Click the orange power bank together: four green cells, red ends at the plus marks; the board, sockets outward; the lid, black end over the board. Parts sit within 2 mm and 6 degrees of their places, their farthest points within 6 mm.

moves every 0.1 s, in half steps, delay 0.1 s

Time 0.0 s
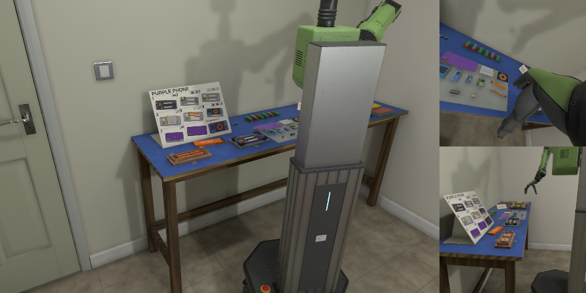C526 R645626660500600500481500598096t515488623i521606624m504606625r487607622e689515635

hold
E491500
E467500
E434499
E400499
E375498
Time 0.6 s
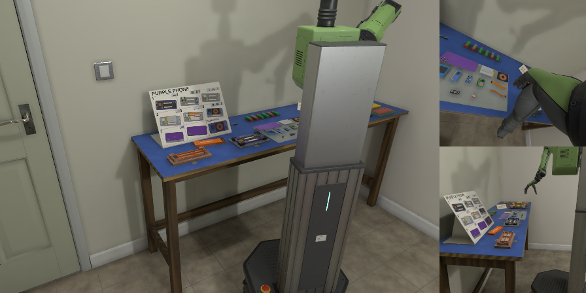C526 R645626660500600500481500598096t515488623i521606624m504606625r487607622e689515635

E363498
E366498
E385498
E417499
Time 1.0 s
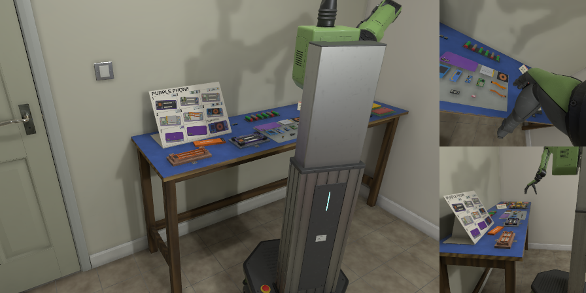C526 R645626660500600500481500598096t515488623i521606624m504606625r487607622e689515635

hold
hold
hold
hold
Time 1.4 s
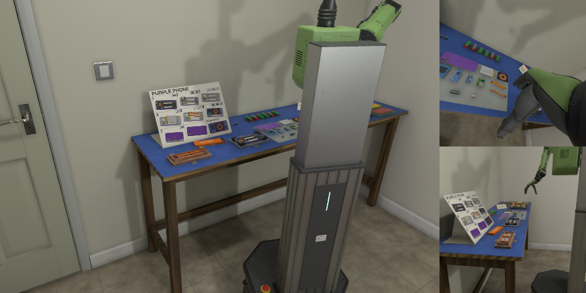C526 R645626660500600500481500598096t515488623i521606624m504606625r487607622e689515635

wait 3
Rm500499500
Ri498500500m500488501r500494501
Ri496500500m500457488r500467498
Ri495500500m502442464r502438474
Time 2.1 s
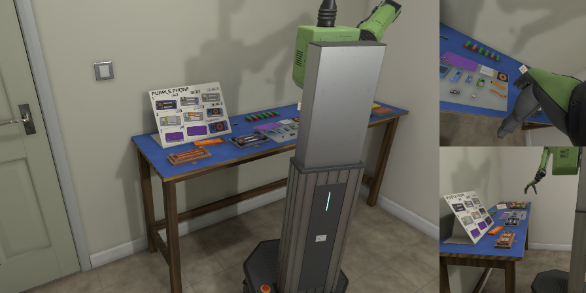C526 R645626660500600500481500598096t515488623i521606624m504604626r487606622e689515635

Rm502455454r502444453
Ri498500500m502479465r504469450
Rm501495484r502492472
Rm500498493
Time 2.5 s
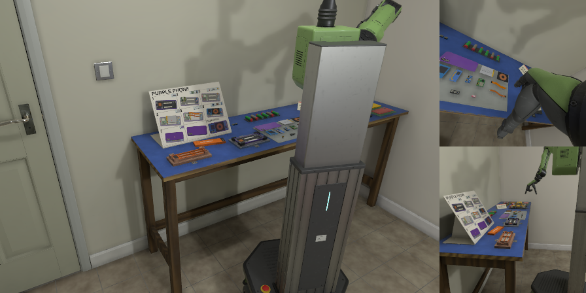C526 R645626660500600500481500598072t515488623i516604624m506545582r490541579e689515635

Rm500500495r500500495
R505502503500504500500
R519506507503510503500
R537510511506518505500
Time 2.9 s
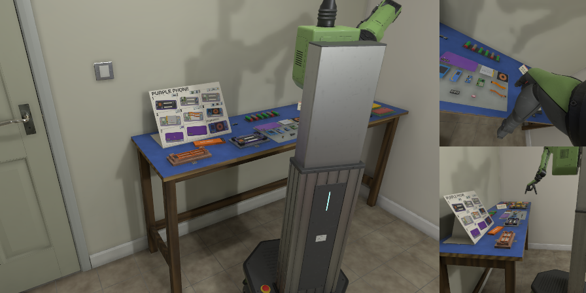C526 R646626660500600500482500598072t515488623i516605624m506544575r490540567e689515635

R555512514510526505500
R566516517510532505500t500507501i499493501
R572518515510536505500t500512501i499489501
R575518512510538505500t500513501i500488501
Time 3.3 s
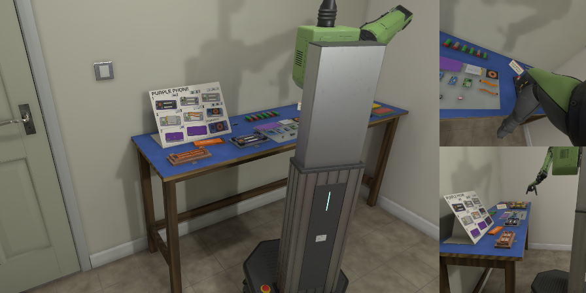C526 R657629664496600507502493600066t515491624i515601625m506544574r490540567e704526624

R576518508510538505500t500513500i500487500
R576516503511538507500t500513500i500487500
R576516501513538507500t500513500i500487500
R573516498510538505500t500513500i500487500
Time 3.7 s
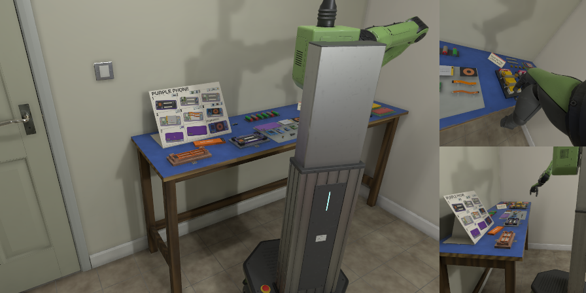C526 R673633666494599516529487595041t515508624i515584625m506544574r490540567e715538608

R569514499510538505500t500511500i500488500
R565514498513538507500t500509500i500495500
R560512498513538507500t500507500i500495500
R560512496513538507500t500502500
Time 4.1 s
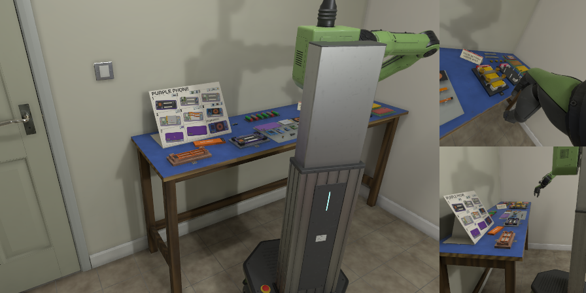C526 R685636666495597524551482584024t515520624i515573625m506544574r490540567e720548597

R556512499513538507500t500499500i500499500
R553514502513538507500t501507499i501492499m500500499r500500498
R549512503513538507500t500501500i500499500m500499500r500500499
R548512506510538505500t500507499i500493499m500500499r500500499
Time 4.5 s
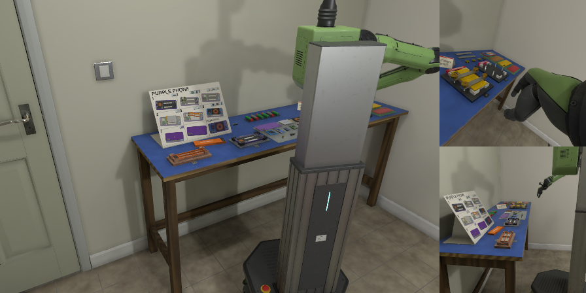C526 R699639666499594534575479563016t515525624i516568625m506544574r490540566e720565583

R546512506510538505500t499498500i499502500m500500501r500500501
R544512507508538506500
R542512508508540504500
R540514508506540505500
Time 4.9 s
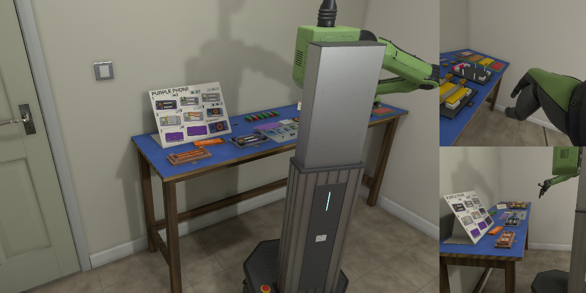C526 R707642667504592539588478542016t515525624i515568625m506543574r490540566e717576578

R540514508504540505500
R540514506503540503500
R535514506501540504500
R533514504497540505500
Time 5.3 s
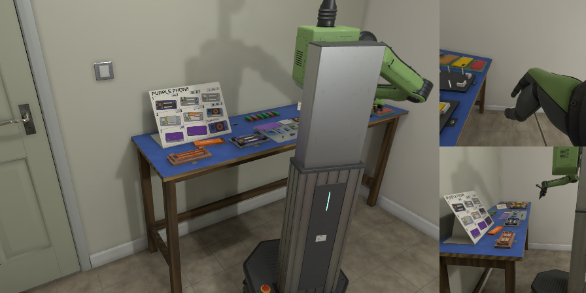C526 R715645669512591539597481514017t515524624i515569625m506544574r490540566e710590578

R531516505495540506500
R528518502494538506500
R525518498492538507500
R522518495489538506500
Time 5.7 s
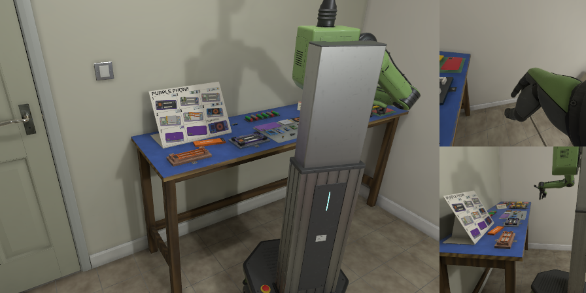C526 R722650669519593531598485484017t515524624i515569625m506544574r490540566e700601587

R519518494488536508500
R513518494486534509500
R506516492486528509500
R502512493489520506500
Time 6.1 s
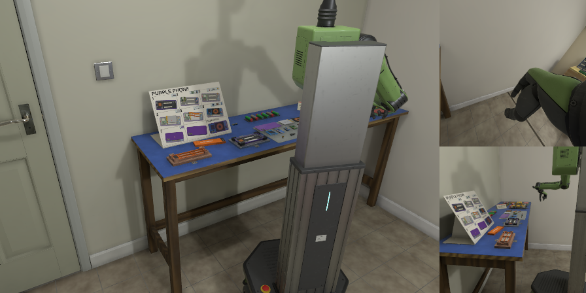C526 R726654668520597517591488461017t515524624i515569625m506544574r490540566e694604596

hold
hold
R501498497500500500500
hold
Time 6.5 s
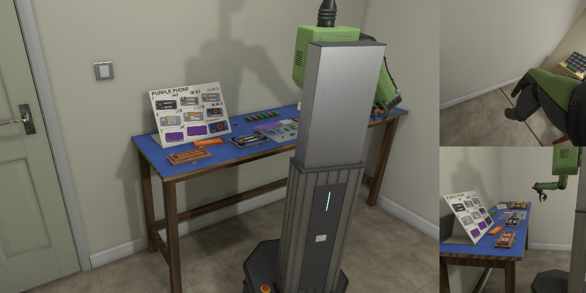C526 R726655667519597513589489456017t515524624i515569625m506544574r490540566e693605598

B500500502
B500500508
B500500518
R498500501 B500500529
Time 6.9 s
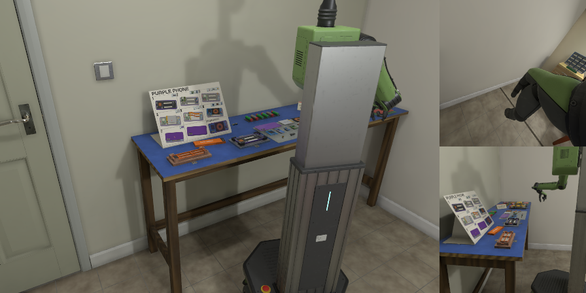C526 R725655668519597513590489457017t515524624i515569625m506544574r490540566e692605599

B500500539
R497500503 B500500548
B500500556
R498498500 B500500564
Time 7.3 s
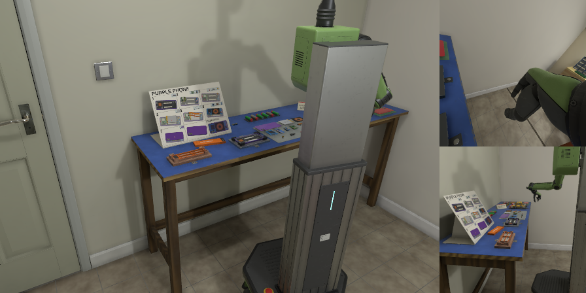C526 R706655685516597515595489470017t515524624i515569625m506544574r490540566e684605612

B500500570
B500500576
R498500500 B500500581
B500500584
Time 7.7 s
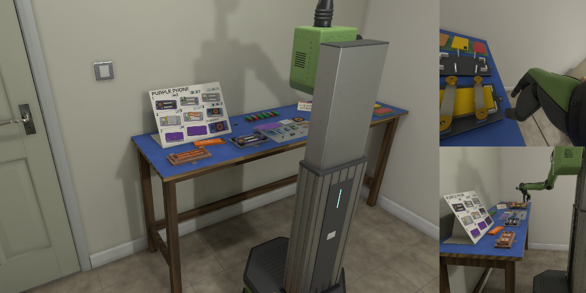C526 R680655702513597518599489488017t515524624i515569625m506544574r490540566e673605624

B500500586
B500500586
B500500585
B500500583
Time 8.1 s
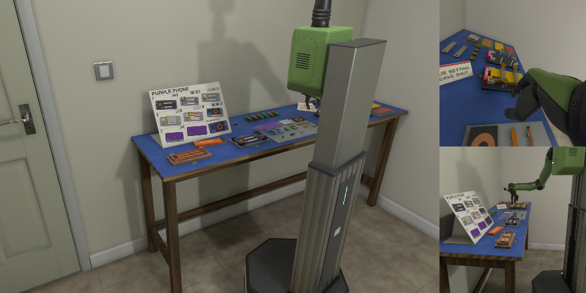C526 R635655718508597521598489515017t515524624i515569625m506544574r490540566e647605643

B500500579
B500500575
B500500569
B500500563
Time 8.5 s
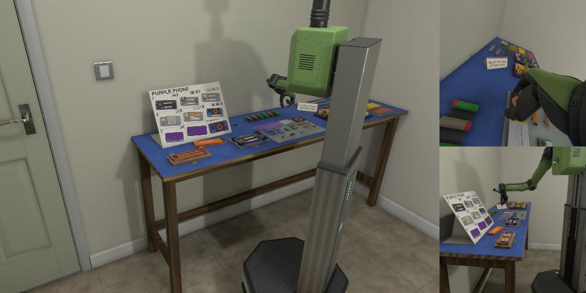C526 R597655721503597522593489536017t515524624i515569625m506544574r490540566e626605651

B500500555
B500500546
B500500536
R503500500 B500500526
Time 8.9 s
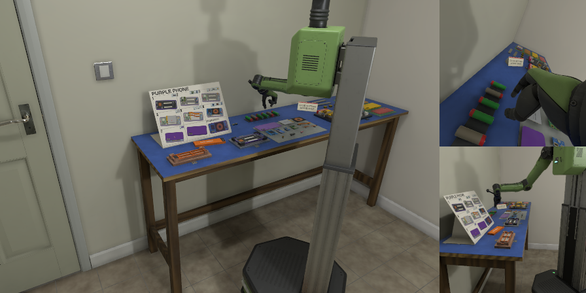C526 R573655719500597522587489548017t515524624i515569625m506544574r490540566e611605653

B500500516
R503500500
hold
hold
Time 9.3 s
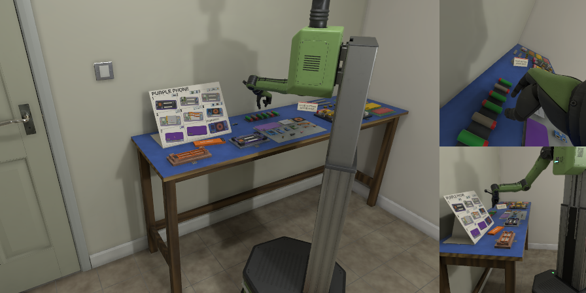C526 R569655719500597523585488551017t515524624i515569625m506544574r490540566e608605653

hold
hold
R499502502
R494516516499500504500
R490532534496500507500
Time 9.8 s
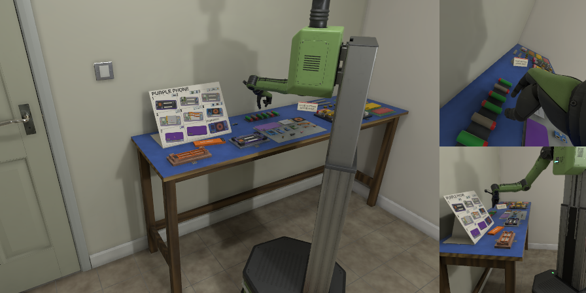C526 R569655719499597523585489551017t515524624i515569625m506544574r490540566e608605653

R487544541495502509500
R489548538497502510500
R491542526498500509500
R497530513498498506500
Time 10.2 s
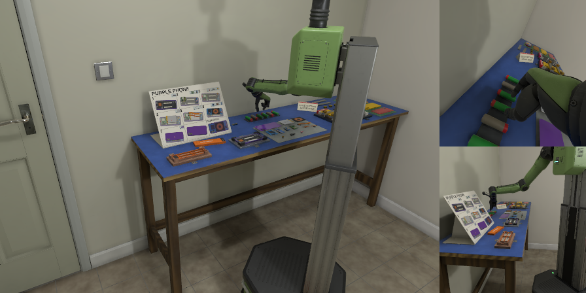C526 R567663726494598520587495550017t515524624i515569625m506544574r490540566e601605654

R499516504
hold
hold
hold
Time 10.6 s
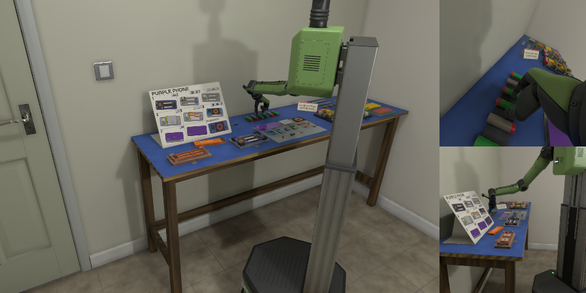C526 R566668728491598519586498551017t515524624i515569625m506544574r490540566e599605654

hold
R499508502500502503500
R500516503t500503500i500497500
R499522502497500503500t500504500
R499518502i500496500
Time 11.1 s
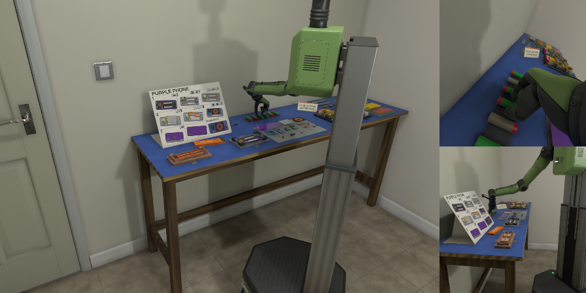C526 R566670728490598518587500550015t515526624i515568625m506543574r490540566e598605654

R500514500499500502500t500504500i500496500
R500510500
Rt500503500i500496500
Rt500503500i500496500
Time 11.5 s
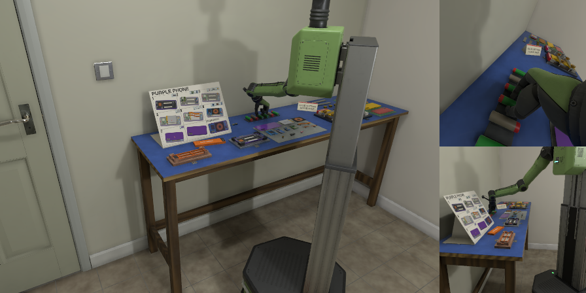C526 R566673728489598518587501550009t515530624i515564625m506543574r490540566e597605653

Rt500503500i500496500
Rt500503500i500501500
Rt500503500
Rt500503501
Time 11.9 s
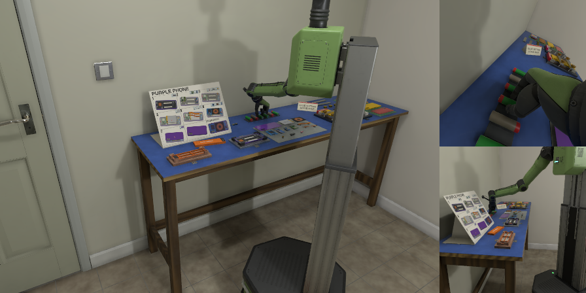C526 R566673728489598518587501550005t515533624i515563625m506544574r490540566e597605653

Rt500503500
Rt500504500
Rt500502499i500499499
Rt500505498i500494498m500500499r500500499
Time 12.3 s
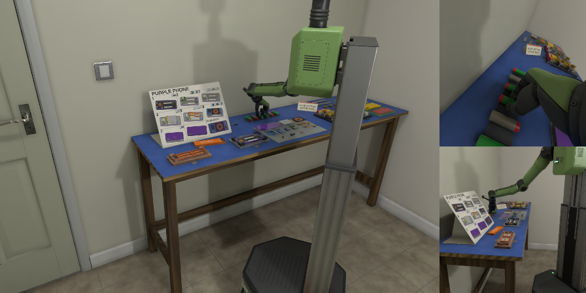C526 R566673728489598518586501550003t515536624i515564625m506544575r490540566e597605653

Rt501509497i501490497m500500497r500500497
Rt501511496i502489497
R500498500m500500497r500500497
R500486500501500498500t501510497i501491498m500500497r500500497
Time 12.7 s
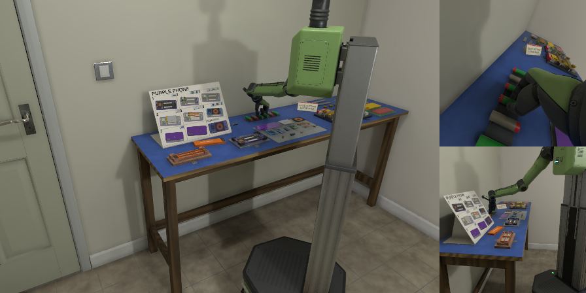C526 R566673728489598518586501550001t515537624i516562625m506544572r490540564e597605653

R500470500503500497500t500505499i500495499m500500497r500500497
R500450497505500494500m500500497r500500497
R500438490506496492500t500502500i500498500m500500497r500501498
R502440478508490491500t500503499i500497499m500500497r500501498
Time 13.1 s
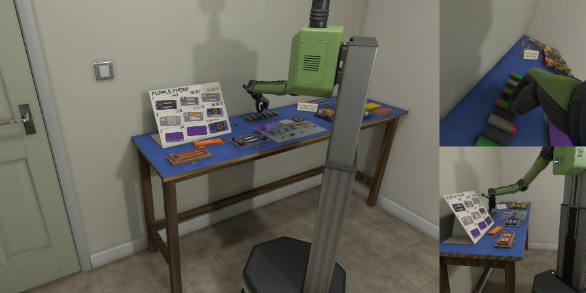C526 R566664728492598521586496551000t516542623i516556624m506544568r490541560e601605654

R504452464509484492500t500499502i500501502m500500506r500500506
R505470447508478494500i500501502r500499507
R505484444507476495500t500500502i500500502
R504494464i500496500
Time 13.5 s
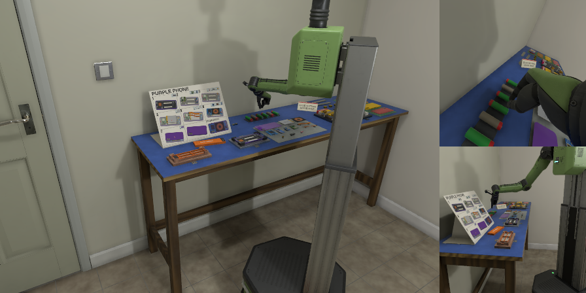C526 R567657720494597525579490561000t515541624i516557626m506544573r490540565e610605653

Rt500502500i501494500m500500501
Rt500503499i500496499
R499500502t500508497i501492497m500500499r500500499
Rt501510496i502490496m500500497r500500497
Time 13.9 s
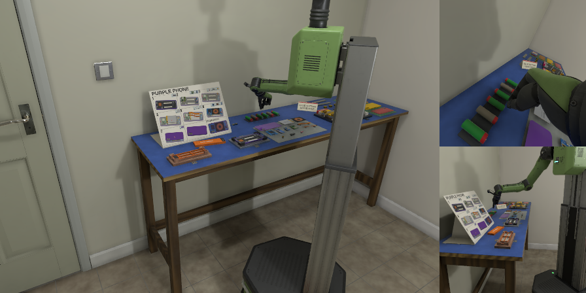C526 R567656717493596525576489564000t515542625i516553626m506544574r490540566e615605652

R501498498t500505499i500497499
Rt500502499i500501500
Rt500502499m500500501r500500501
hold
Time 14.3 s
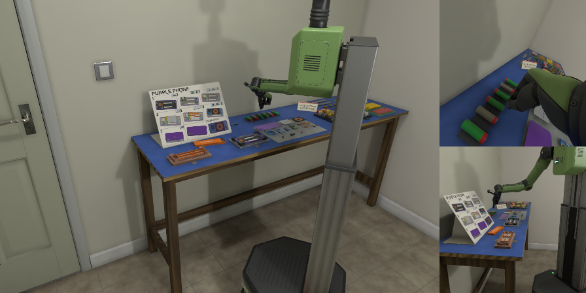C526 R567656717493596526576488563000t515540625i517551625m506544571r490540563e615605652

Rm500500502r500500502
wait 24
Rt500503499
hold
hold
Ri500501500
hold
hold
hold
hold
hold
hold
R506498499498508499500
R511494499498516496500
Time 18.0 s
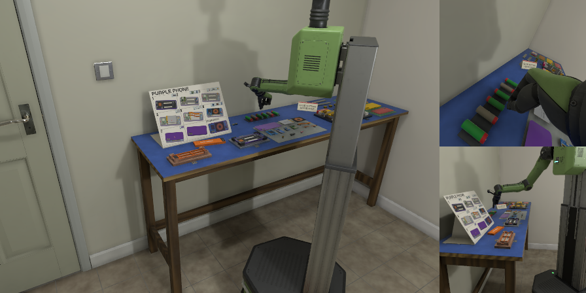C526 R567656717494596525577488563000t515539625i517551625m506544573r490540565e615605652

R513492497497522495500
R511492496497520495500t500503499i500502500
R508496496498514496500t500498499i500506501
Rt500489500i498517502m500500501r500500501
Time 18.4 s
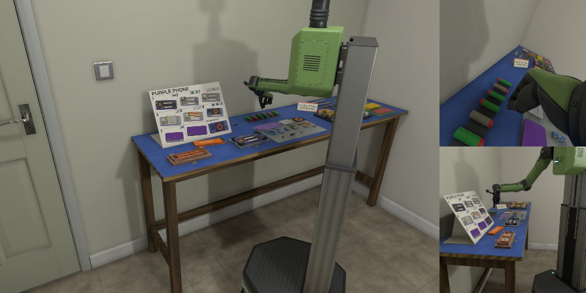C526 R570655717500597524584487552000t515539625i517551625m506544573r490540565e611605653

R503498500500500500500t500484500i498520501
R500498500t500486500i498520501
Ri499511498
Ri499504498
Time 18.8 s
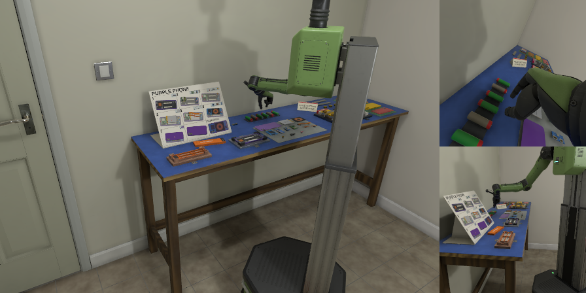C526 R570654717500597524585487552018t515524625i515570627m506544574r490540566e611605653

Ri500500499
hold
Rt500501500
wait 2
R496512515499502502500
R490526531498502506500
